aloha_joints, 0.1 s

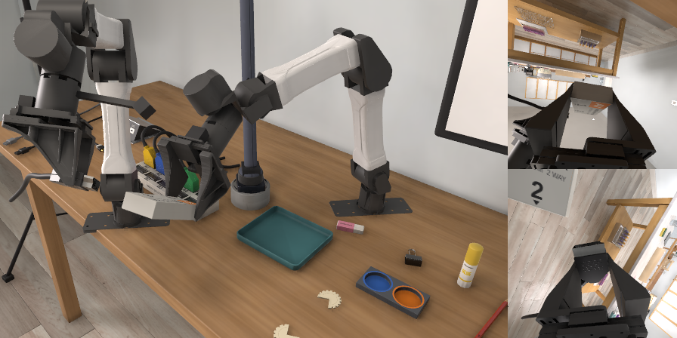R joints -4 -18 90 70 96 86, 364 -295 293, 61 -15 -78, 79 2 62, 46. L joints 71 13 96 11 122 15, 300 -148 188, 74 -52 -43, 58 81 3, 60. Camera 925 -101 618, -86 10 -49, 11 99 1
[1.240, 0.225, 1.682, 0.196, 2.134, 0.269, 0.80, -0.065, -0.323, 1.576, 1.215, 1.681, 1.500, 0.62]

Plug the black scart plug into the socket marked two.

[1.266, 0.277, 1.595, 0.224, 2.292, 0.409, 0.66, 0.023, -0.336, 1.558, 1.227, 1.701, 1.603, 0.49]
